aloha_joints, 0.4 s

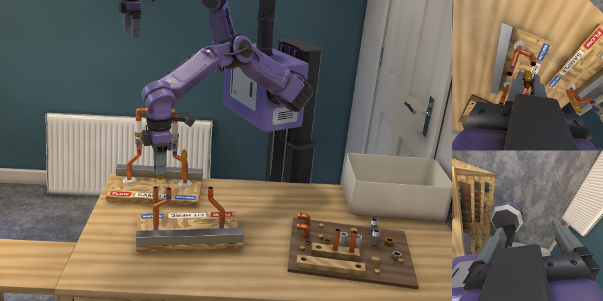R joints 163 -16 -48 88 60 -113 -7, 421 -409 422, 0 0 -100, 0 -100 0, 94. L joints 129 -2 -30 62 51 -88 -12, 609 388 209, -1 1 -100, -19 -98 0, 20. Torso joints 690. Base. Camera 1100 1671 878, -44 -80 -41, -89 46 4
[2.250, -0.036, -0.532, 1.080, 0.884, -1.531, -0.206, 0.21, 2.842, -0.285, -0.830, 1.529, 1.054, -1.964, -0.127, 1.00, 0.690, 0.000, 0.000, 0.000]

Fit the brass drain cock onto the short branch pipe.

[2.185, -0.037, -0.508, 0.997, 0.890, -1.532, -0.153, 0.00, 2.842, -0.284, -0.830, 1.528, 1.054, -1.964, -0.127, 1.00, 0.690, 0.000, 0.000, 0.000]
